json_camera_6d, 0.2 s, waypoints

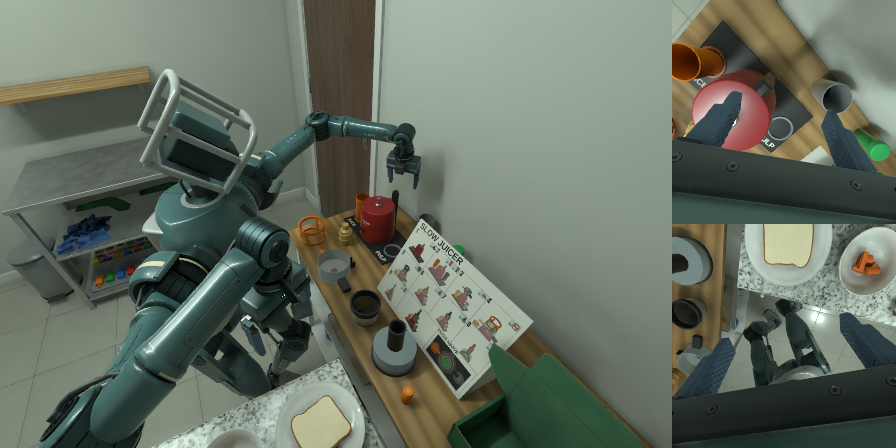R -97 185 613, 4 77 64, -61 53 -59, 110. L 248 -155 1227, 13 62 77, 87 30 -39, 84. Base. Camera 939, -4 -76 -65
{"right": {"position": [-0.097, 0.185, 0.613], "rotation": [0.795, 0.365, -0.485, -0.606, 0.530, -0.593], "gripper": 0.110}, "left": {"position": [0.248, -0.155, 1.227], "rotation": [0.473, -0.724, 0.503, 0.871, 0.297, -0.391], "gripper": 0.084}, "base": [0.000, 0.000, 0.000]}

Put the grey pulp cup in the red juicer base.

{"right": {"position": [-0.097, 0.185, 0.613], "rotation": [0.797, 0.364, -0.481, -0.602, 0.530, -0.597], "gripper": 0.110}, "left": {"position": [0.331, -0.080, 1.226], "rotation": [0.633, -0.711, 0.306, 0.732, 0.421, -0.536], "gripper": 0.084}, "base": [0.000, 0.000, 0.000]}
